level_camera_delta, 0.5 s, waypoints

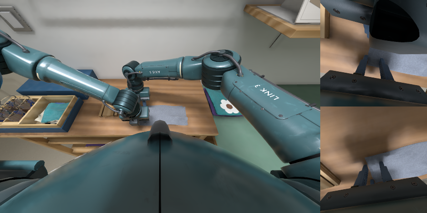R -100 460 318, 4 98 -21, 100 -4 1, 33. L -97 460 250, 4 98 22, 100 -4 1, 33. Base. Head 0 54. Camera 474, 0 81 59, 100 0 0

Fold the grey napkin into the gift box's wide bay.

R507504500500500498491 L506503500500500497490 B500500500
